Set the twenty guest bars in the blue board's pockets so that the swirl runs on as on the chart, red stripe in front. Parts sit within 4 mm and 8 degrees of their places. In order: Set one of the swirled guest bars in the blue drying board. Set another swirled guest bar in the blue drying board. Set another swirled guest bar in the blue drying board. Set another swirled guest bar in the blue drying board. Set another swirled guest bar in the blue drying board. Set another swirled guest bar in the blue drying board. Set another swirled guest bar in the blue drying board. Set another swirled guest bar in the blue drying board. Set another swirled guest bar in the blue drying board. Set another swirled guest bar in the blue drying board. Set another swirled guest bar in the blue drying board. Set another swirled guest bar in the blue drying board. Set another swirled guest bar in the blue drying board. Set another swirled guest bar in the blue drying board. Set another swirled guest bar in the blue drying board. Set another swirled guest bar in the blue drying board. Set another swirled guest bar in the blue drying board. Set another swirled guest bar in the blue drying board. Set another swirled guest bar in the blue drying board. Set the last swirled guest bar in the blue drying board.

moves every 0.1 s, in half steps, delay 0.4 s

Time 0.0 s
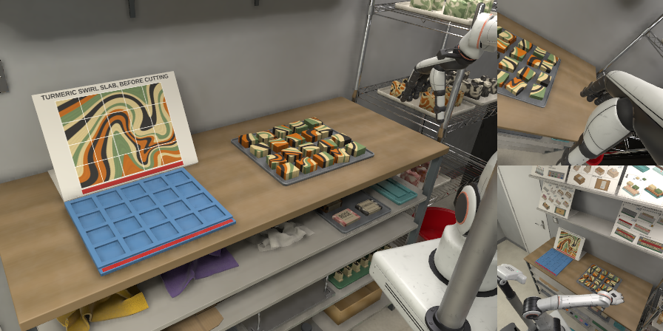C532 R640629553500600500470500595136t521485675i530648677m506649678r482650673l460647646e636554422

hold
Ri499500500m500498500
Ri497500500m500473498r500485502l500497502
Ri494500500m501437479r501441491l502469509
Ri493500499m502425446r502417458l509424494
Rm503449441r503434425l510416453
Rm502481460r501474440l505453435
R500500500m501496486r501496474l502490452
Rm500499491l500500485
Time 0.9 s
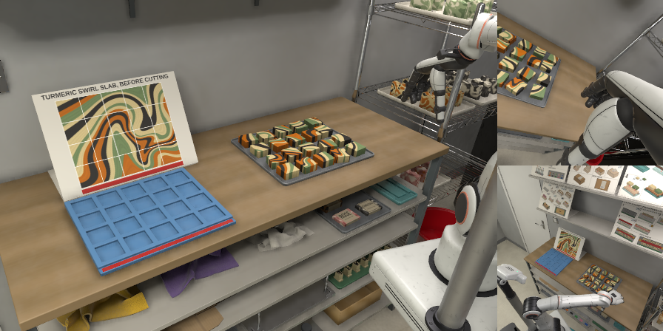C532 R640629553500600500470500595125t521485675i526649677m506613672r482622674l461636651e636554422

Rr501500497l501500497
Rr500501495l501500497 B500504500
Rr500501496l501500497 B501513500
Rr500500497l500500498 B502525500
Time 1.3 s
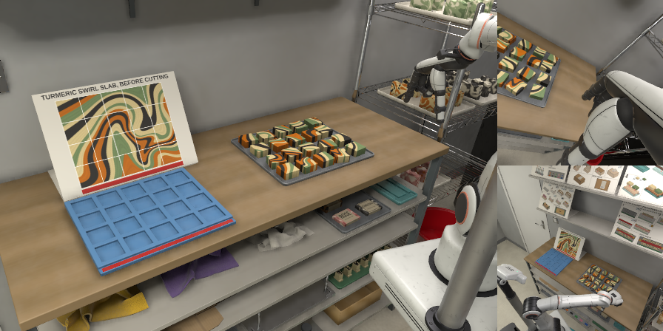C532 R640629553500600500470500595097t521484675i522643678m509562611r485557599l470555589e636554422

B504538500
B505548500
B505556501
B505560501
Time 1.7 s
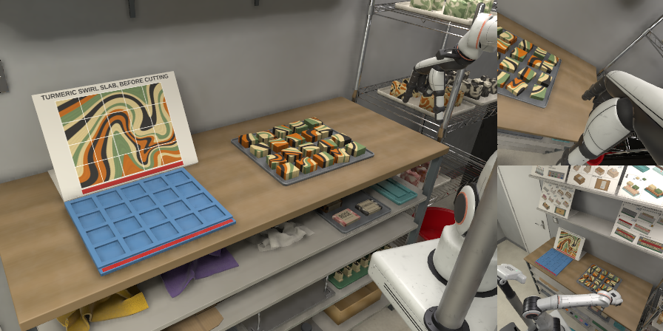C532 R639629553500600500470500595097t521484675i522643678m509562606r486557595l470555586e634554421

B506563500
B506563500
B505559500
B504553500
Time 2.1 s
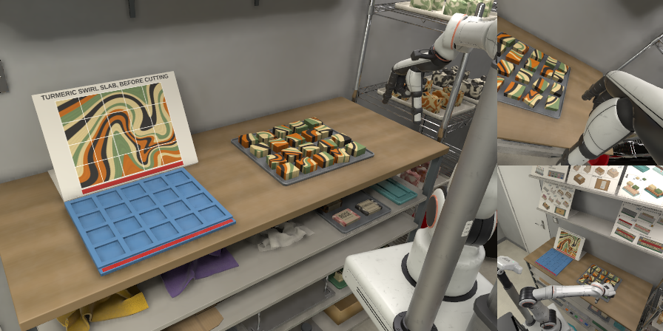C532 R618629548500600500469500595097t521484675i522643678m509562606r486557594l469555585e614554417

B504545500
B503534501
B502523501
hold
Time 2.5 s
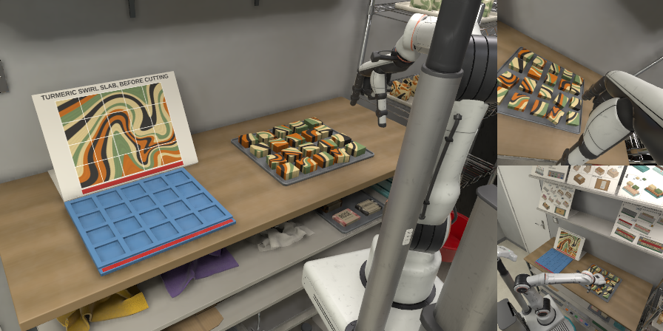C532 R592629542500600500469500595097t521484675i522643678m509562606r486557594l469555585e588554411

hold
hold
hold
hold
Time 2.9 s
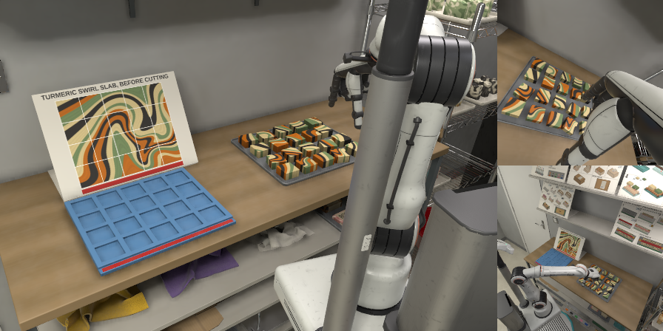C532 R576629539501600500469500595097t521484675i522643678m509562606r486557594l469555585e573554407

R500486500500506500500t500505501i500497500
R502472501500514500500t500510501i500491500
R503454502500524500500t500514501i500492499
R508442506500530500500t500513500i500494498
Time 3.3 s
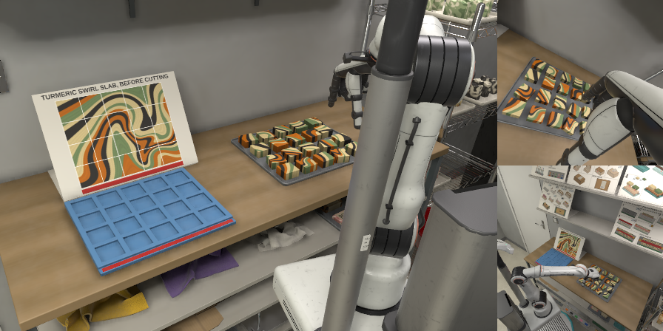C532 R576629539500600500469500595097t521484675i522643678m509562606r486557594l469555585e572554407

R518440513500534500500t500512500i500492499
R529448524500536500500t500512500i500488500
R538468533500534500500t500512500i500488500
R541488536500530497500t500509500i500491500m500500498r500500499l501501498
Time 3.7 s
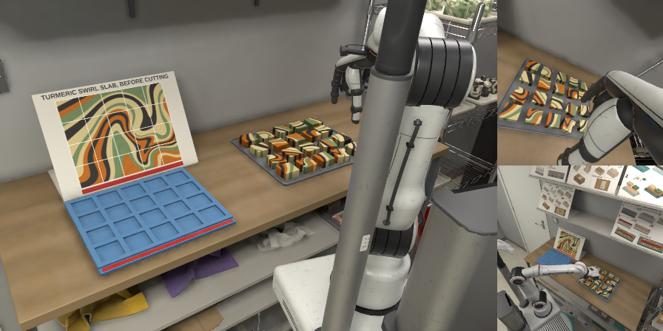C532 R576623539500600500480500598081t522495677i522633679m509562606r486557594l469555585e572555405

R536498529500522497500t499500500i500498500m500500499r500499500l501500500
R523500520501514498500t500501500i499500500r500500501
R513500510501508498500m500500501r500500501
Rt500502500
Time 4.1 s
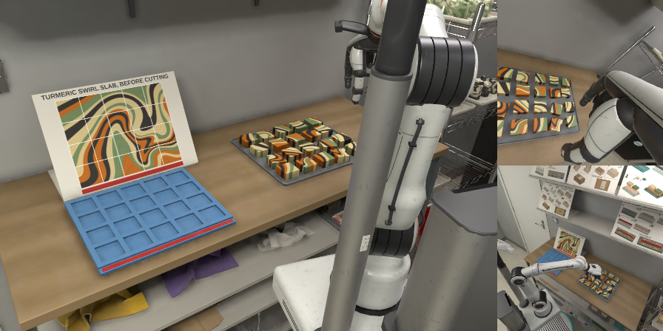C532 R583612545499600500509500600056t522513677i522619678m509562606r486557594l470555585e573554410

hold
hold
hold
R484500511
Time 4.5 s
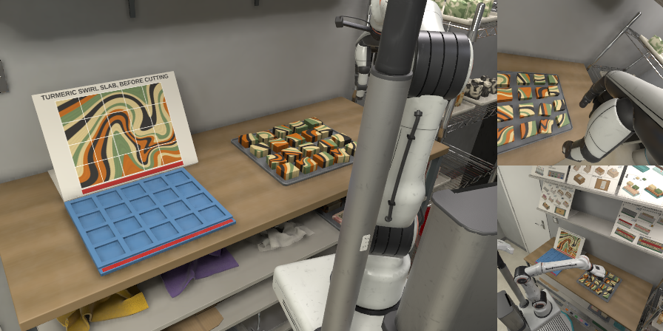C532 R588612548500600500518500598054t522515677i521617678m509562605r486557594l470555585e574554412

R466500525
R447500540
R432504551
R425518556
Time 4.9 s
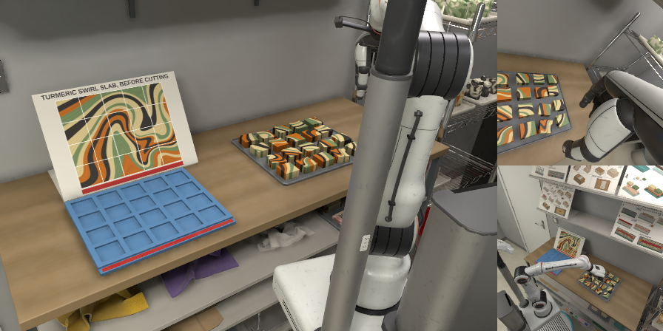C532 R587612549500600500518500598053t521515677i521617678m509562605r486557594l470555585e574553413

R426536555
R440564543502498501500
R457586530
R474600518
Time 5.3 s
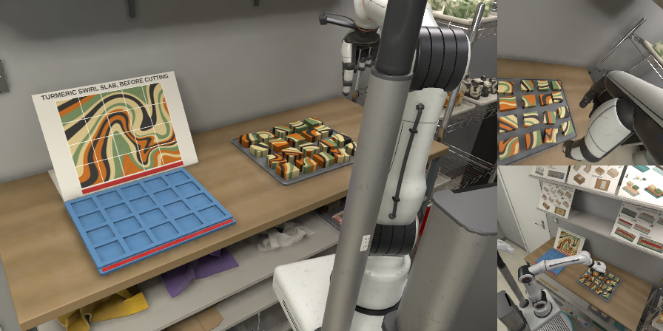C532 R575613558501600500519500598053t521515677i521617678m509562605r486557594l470555585e575553423

R482606511
R488606506
R493606502
R498598499
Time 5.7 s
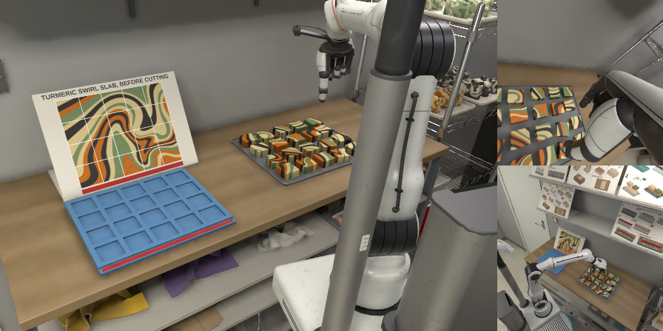C532 R563628567501600499518501598053t521515677i521617678m509562605r486557594l470555585e574554433

R501588498
R501570498
R502546497
R502522497
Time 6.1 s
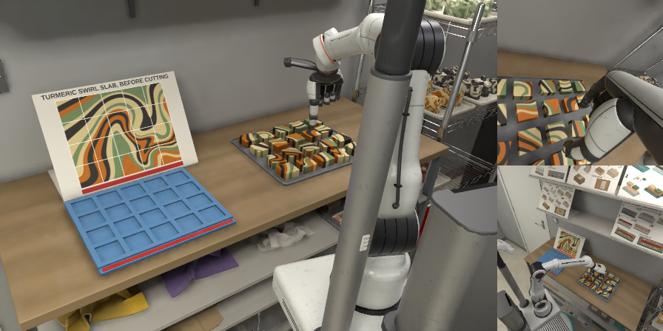C532 R560649569501600499518501598053t521515677i521617678m509562605r486557594l470555585e573554438

R502504497
hold
hold
hold
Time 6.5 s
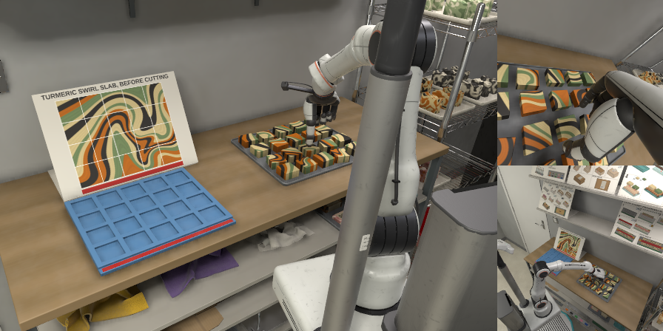C532 R560665569500600500518500598053t521515677i521617678m509562605r486557594l470555585e572556443

hold
hold
R502498497
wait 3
R501522498
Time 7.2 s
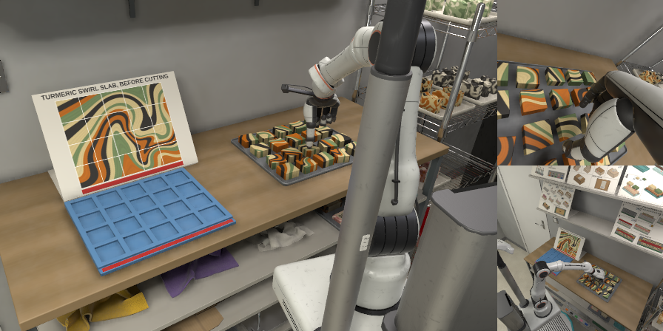C532 R560665569501600500518500598053t521515677i521617678m509562605r486557594l470555585e572556443

R502546501t500503500i501497500
R502548501t500505500i501495500
R501532498i500495500
R501516496t500504500i500495500
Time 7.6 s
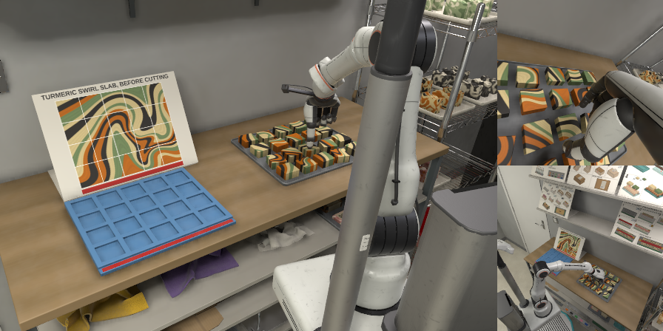C532 R560666569500600500518500598053t521515677i521617678m509562605r486557594l470555585e572556444

R501506498t500504500i500495500
R501500498t500504500i500501500
Rt500502500i500498500r500500499l500500499
Rt500504500i500495500m500500496r500500496l500501497
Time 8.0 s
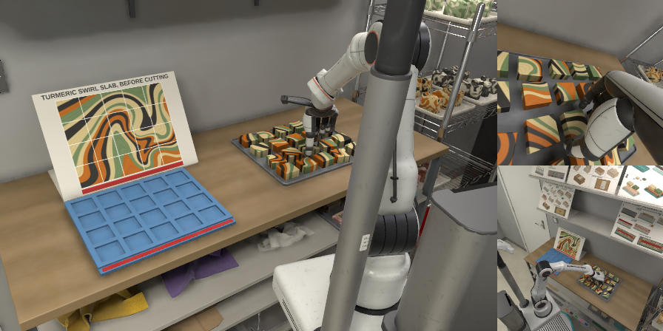C532 R560675569501600500518500598046t521520677i521613678m509562605r486557594l470555585e571557447

Rl501500496
R500496500t500505500i500494500m500500495r500500496l501501496
R501480498m500500495r500500496l501501496
R500460497t500506499r500500496
R484438491500494500500m500500496r500501496l500501497
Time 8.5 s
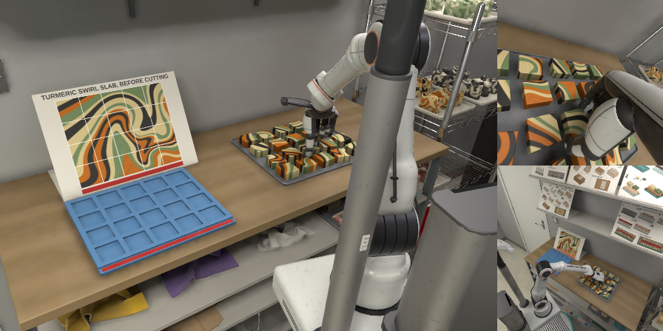C532 R560675569501600500518500598044t521522677i521611678m509562603r486557592l470556583e571557448

R465434484499484502500
R437444470500472500500i501494499m500501497r500502498l500501498
R414462458500462500500
R402480451499458502500
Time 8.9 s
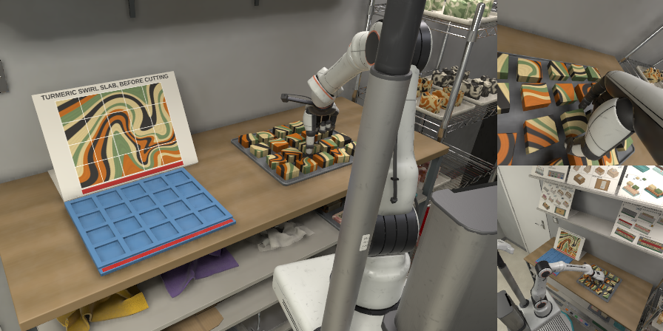C532 R560671569501600501518499598043t521522677i521610678m509562598r486557587l470557578e572556446

R399490451499456502500
R397496450499456502500
R397498450498456503500
R399500451498456503500
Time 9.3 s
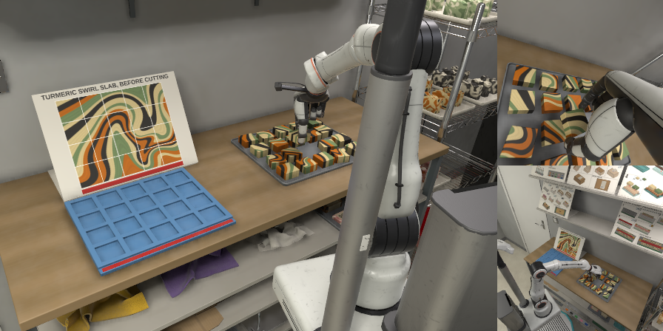C532 R545659562501600501495499600044t521522676i521610678m509563594r486559584l470558576e572554435

R399500451498456503500
R400500450498456503500
R400500450498456503500
R399498451498456503500
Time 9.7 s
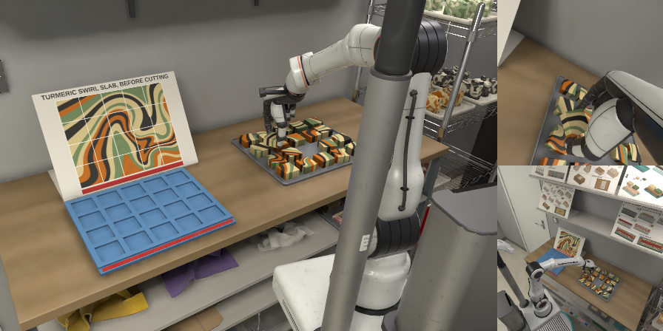C532 R525658553502600501466500594044t521522676i521610678m509563594r486559584l470558576e571554432

R399498451498456506500
R399500451498456506500
R399500451498456503500
R397500450498454503500
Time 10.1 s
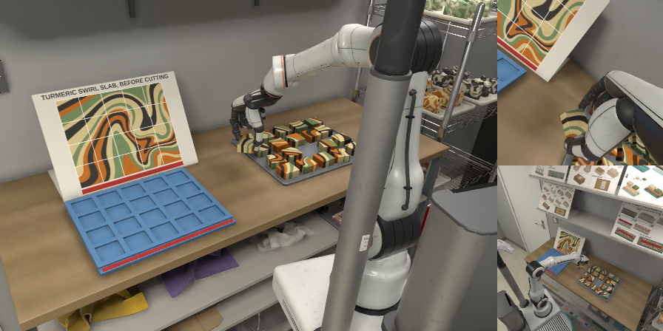C532 R503658542502600501437501577044t521522676i521610678m509563594r486559584l470558576e569554434

R400502453498456503500
R408506456498460503500
R423510462498466503500
R446514472498476506500
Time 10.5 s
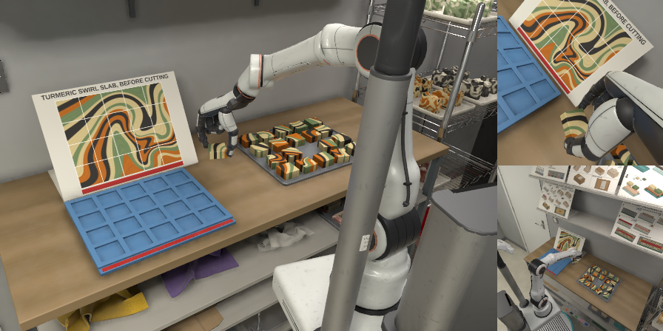C532 R480658532502600501415501552044t521522676i521610678m509563594r486559584l470558576e564555438

R466514482498486506500
R486508492498494503500
R497502498499498502500
hold
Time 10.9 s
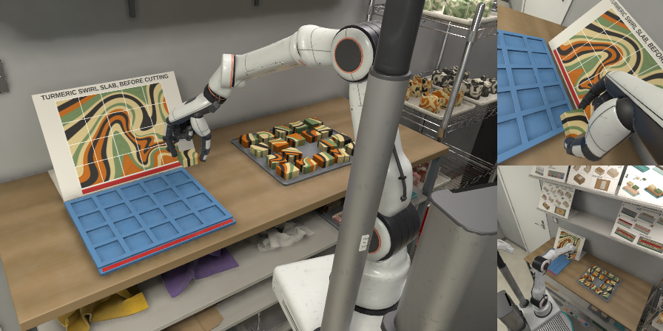C532 R459660522502600501402501522044t521522676i521610678m509563594r486559584l470558576e554559446

R504498498
R503498500
R496502502
R489510504500502500500
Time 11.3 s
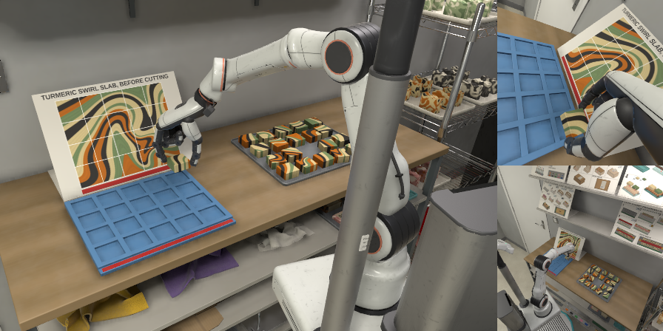C532 R455662520501600500401501517044t521522676i521610678m509563594r486559584l470558576e552560447

R492528501
R500542500
R504540498
R503528500
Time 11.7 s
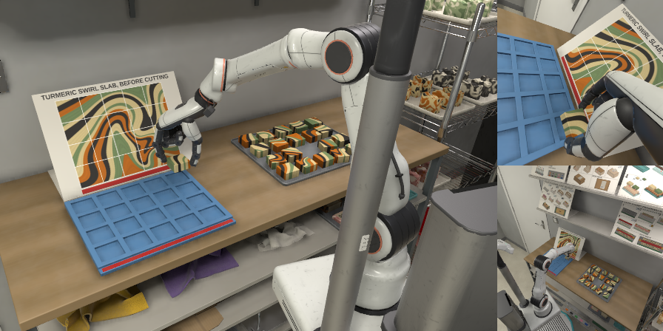C532 R455662520500600500401500517044t521522676i521610678m509563594r486559584l470558576e552560448

R503518500
R503510500
hold
hold
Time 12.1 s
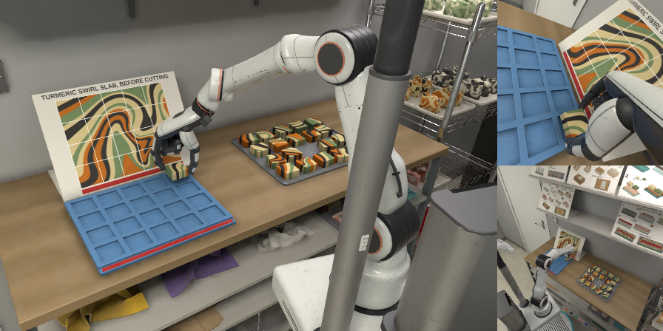C532 R453670521501600500402501518044t521522676i521610678m509563594r486559584l470558576e549562450

Rt500503500i500498500
Rt500501500i500500501
Rt500499500i500501500
Rt500498500i500501500
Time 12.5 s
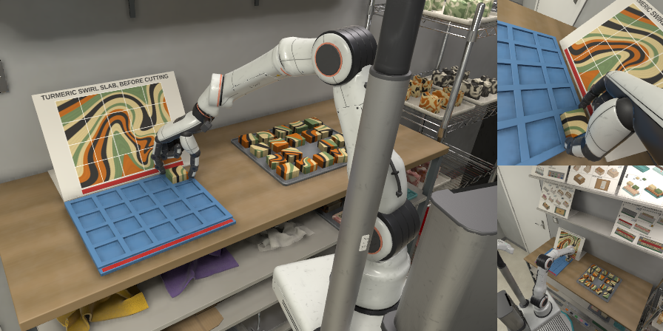C532 R453673521500600500402500518046t521520677i521611678m509563594r486559584l470558576e549562451

Rt500498500i500502500
Rt500498500i500503500
hold
Ri500503500
R503490500
R503474500
R511454506500506500500m500499503r500499503l500499502
R528442516500514500500m500499507l500498505
R552446531500526500500t500498500i500502500m500500508l500498506
R572462547500538500500m500500507r500500503l501499505
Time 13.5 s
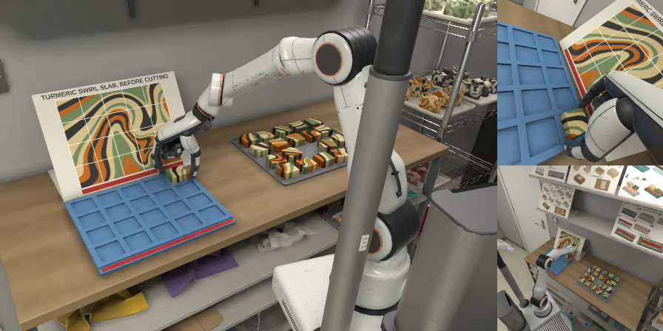C532 R453672521500600500402500518049t521518677i521614678m509563594r486559584l470558576e549562451

R585478556500546500500i500502500
R590488557500548500500m500500502r500500503l501500502
R590494557501548498500m500500501r499500503
R591496559502548497500m500500501r499500503l500500501
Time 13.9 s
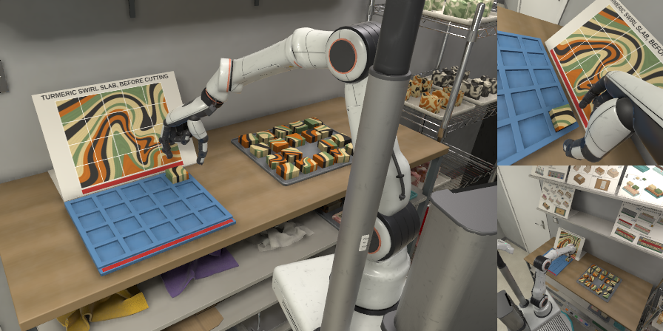C532 R464661528500600500407500537051t521517677i521616678m509562603r486558588l469555582e556558445

R590498560502548497500r500500503
R590498560501548498500r500499502
R591500559500548497500
R591500559501548496500
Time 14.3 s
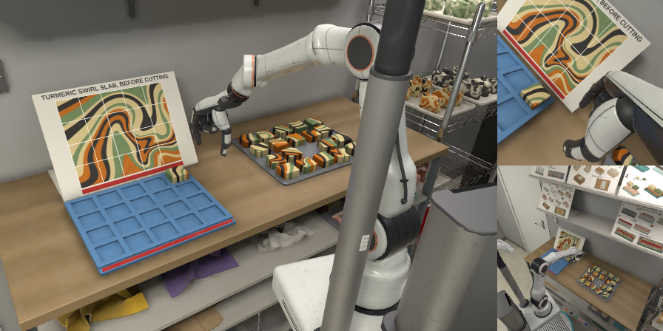C532 R483659541499600499427500568052t521516677i521617678m509562605r486558592l470555584e563556441

R588500559504548495500
R590500560502550497500
R592504561502550497500
R590508560501548496500
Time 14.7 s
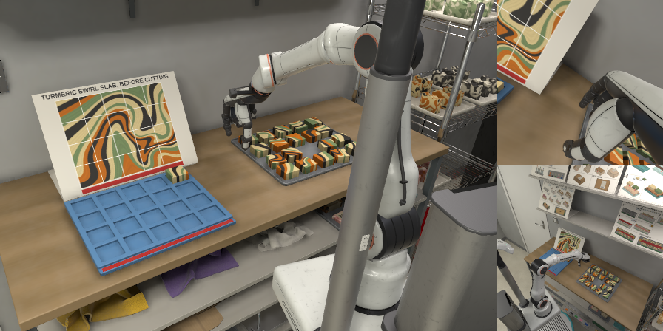C532 R503659554498600499456501590052t521516677i521617678m509562605r486557594l470555584e565556441

R584514555501546496500
R573522550501540496500
R554528535502530497500
R531530518502516497500
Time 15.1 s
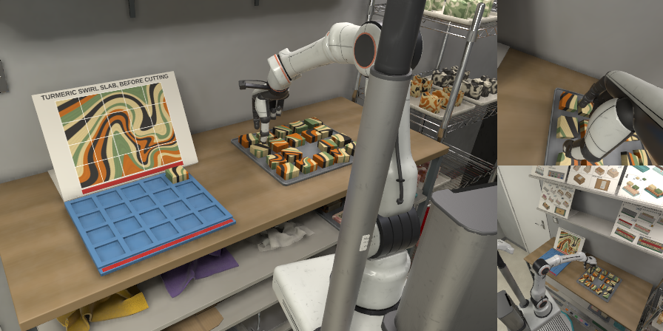C532 R520660566498600499488501599052t521516677i521617678m509562605r486557594l470555584e566556444

R515524506502508497500
hold
hold
hold
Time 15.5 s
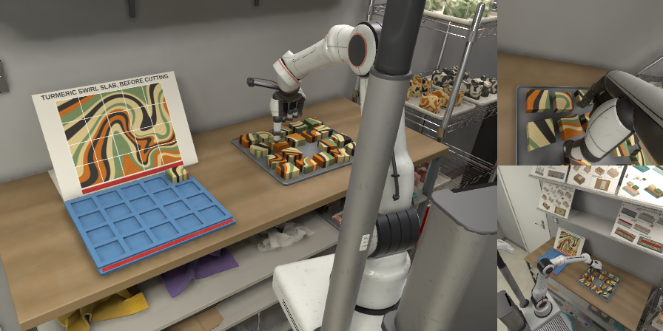C532 R533665575498600499514501599052t521516677i521617678m509562605r486557594l470555584e565559451

hold
R501516498
R501532498t500503500i500497500
R501536498t500505500i500495500
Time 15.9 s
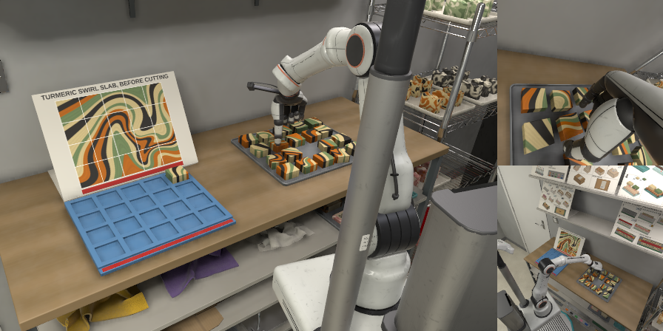C532 R534667576499600500516500599052t521516677i521617678m509562605r486557594l470555584e564559453

R501526498t500505500i500495500
R502516497t500504500i500495500
R501508498t500499500i500495500
Rt500501500i500498500
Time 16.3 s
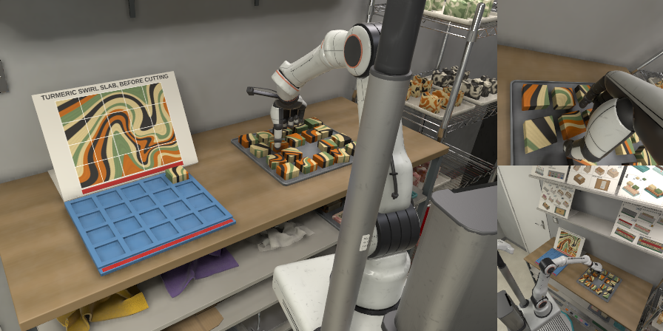C532 R534673576500600500516500599048t521519677i521614678m509562605r486557594l470555584e563560455

Rt501505500i501496500m500500497r500501497l501501498
Rm500500495r500500496l501501496
Rt500507500i500495500r500500496
R501496498m500500495r500500496l500500496
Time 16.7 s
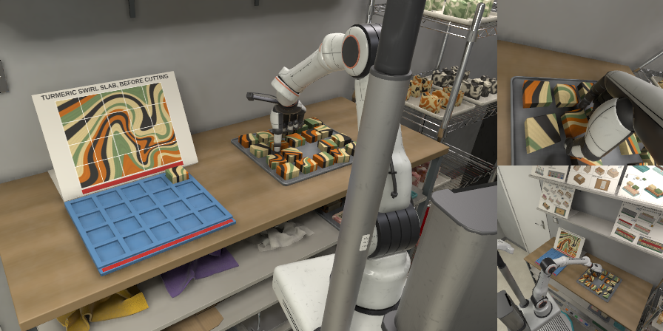C532 R534675576500600500516500599045t521520677i521611678m509562605r486557594l470555584e563561456

R501480498i500494499m500500496r500500496
R501460496m500500496r500501496l500501497
R492440481500502500500m500501497l500501497
R482436461
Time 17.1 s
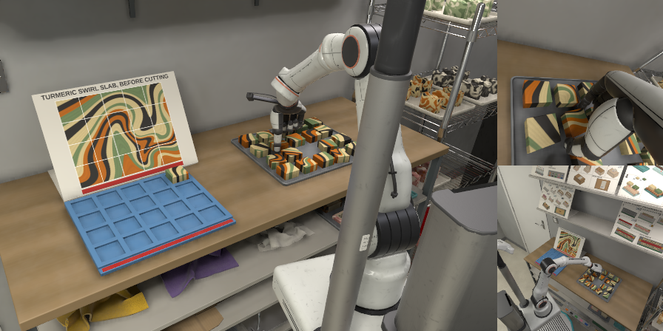C532 R534675576500600500516500599043t521522677i521611678m509562599r486557589l470556580e563561456

R468448436r500502498
R457468415
R451484406
R449492404
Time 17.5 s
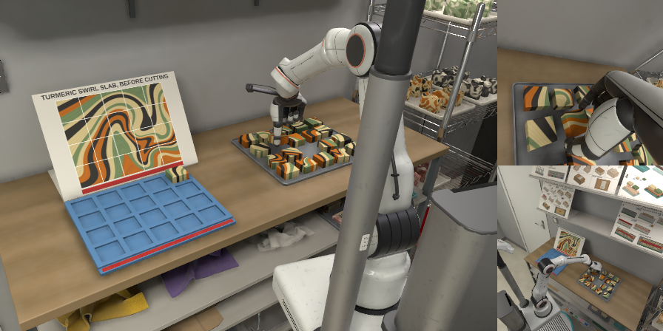C532 R533666574500600500517500598044t521522677i521610678m509563595r486558585l469557576e564559452

R451496403
R451500403
R452502404
R451502403
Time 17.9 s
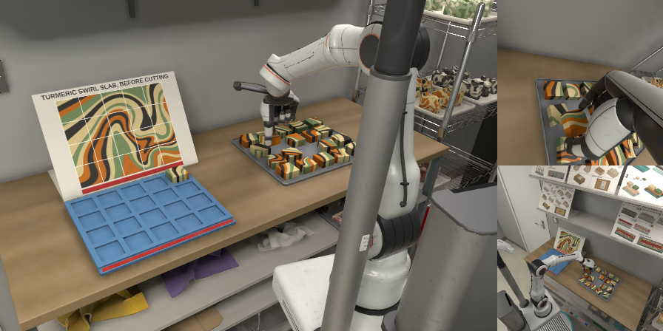C532 R522659553500600501517499598044t521522677i521610678m509563595r486560584l469557576e567554435

R451500403496500499500
R451500406
R451500406
R451500406
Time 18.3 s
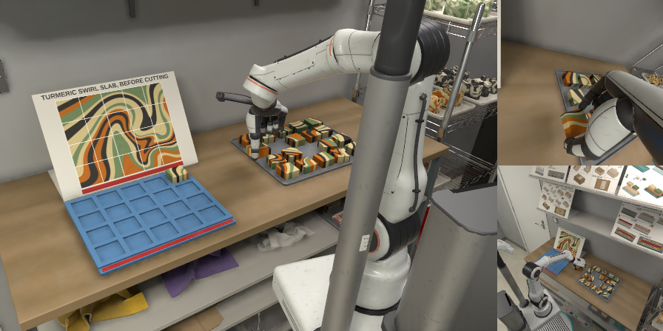C532 R513659535500600502518498598044t521522677i521610678m509563595r486560584l469557576e570553428

R451500406
R451502406
R449502404
R453504407
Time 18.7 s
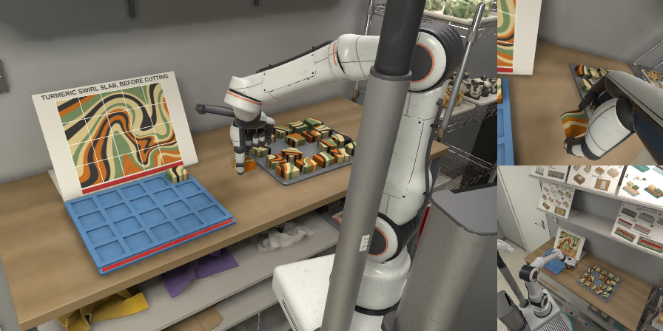C532 R500659512500600502518498598044t521522677i521610678m509563595r486560584l469557576e575553421

R455510414
R459514424
R472516444
R485518466
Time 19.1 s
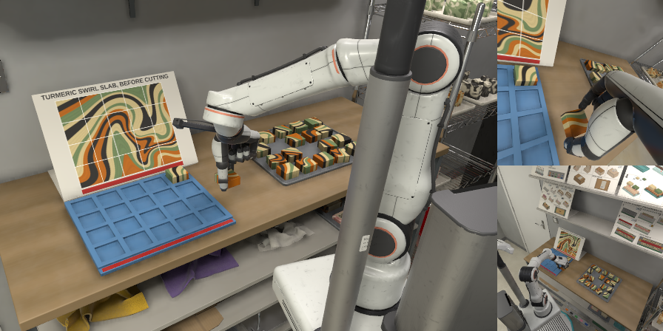C532 R489660491500600502518498598044t521522677i521610678m509563595r486560584l469557576e576553421

R494512485
R498504496497500500500
hold
hold
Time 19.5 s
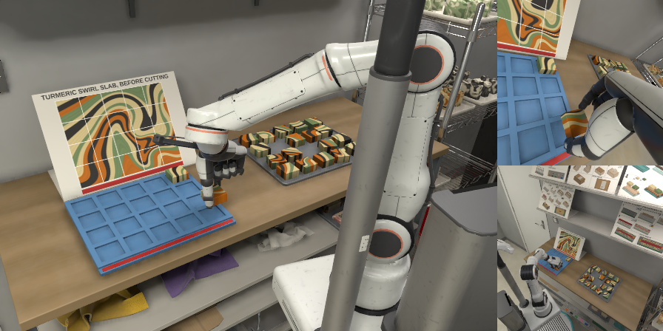C532 R483663479500600501518499598044t521522677i521610678m509563595r486560584l469557576e572553422

hold
hold
R503500502
hold
hold
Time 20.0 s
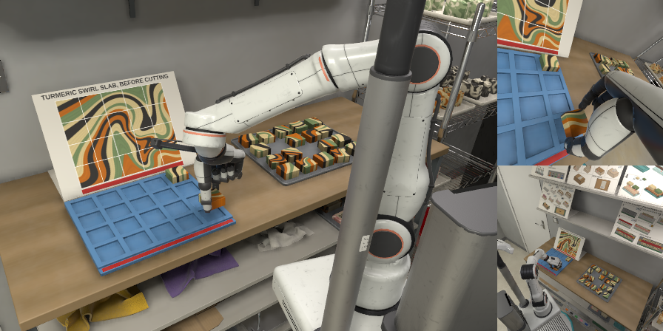C532 R482664478500600500518500598044t521522677i521610678m509563595r486560584l469557576e571553423

hold
R501516498
R502534497
R502538497500498500500
R501530498
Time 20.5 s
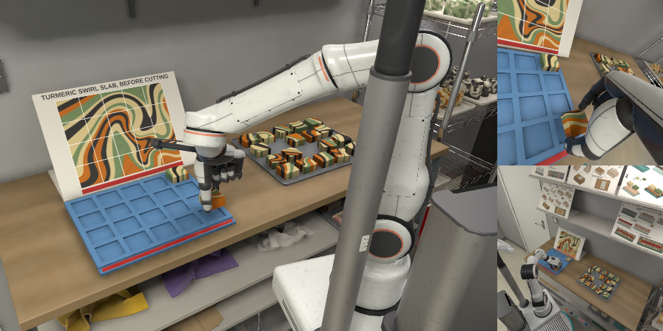C532 R482664478500600500518500598044t521522677i521610678m509563595r486560584l469557576e571553423

R503518500
R503510500
R502502501
hold
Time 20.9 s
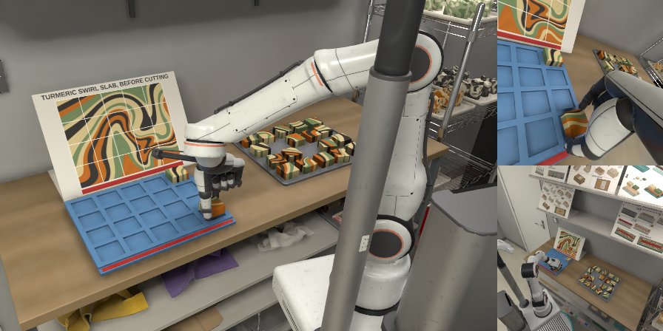C532 R482671478501600500517500599044t521522677i521610678m509563595r486560584l469557576e568553423

hold
hold
Rt500503500i500497500
Rt501500500i500499500
Rt500499500i500501500
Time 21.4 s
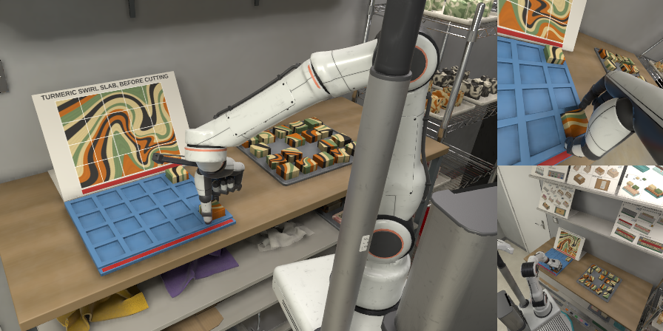C532 R482673478500600500517500599044t521521677i521610678m509563595r486560584l469557576e566553424

Rt500498500i500502500
Rt500498500i500502500
Rt500497500i500503500
Rt500498500i500502500
hold
R503490500m500499504r500499503l500499502
R503472500
R510454510m500499506l500500502
R527442528t501501500m500500505r500500503l501500502
R546448545t501498499i501503500m500500505l501500502
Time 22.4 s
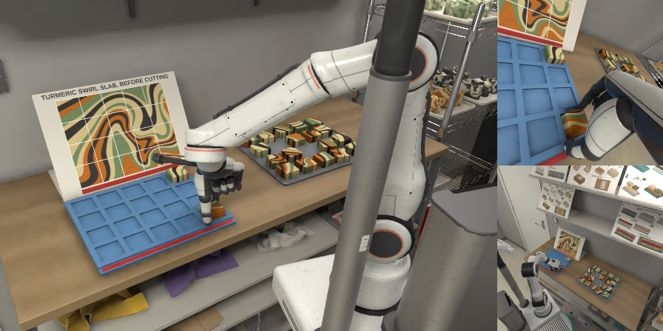C532 R482673478500600500517500599050t521518677i521614678m509563595r486559584l469557576e566553424

R563466560500502500500r500500503l500500502
R573482572t500498500i500502500m500500502r499500503l500500502
R575490576r499500503l500500502
R576496575503502500500r500500503l501500502
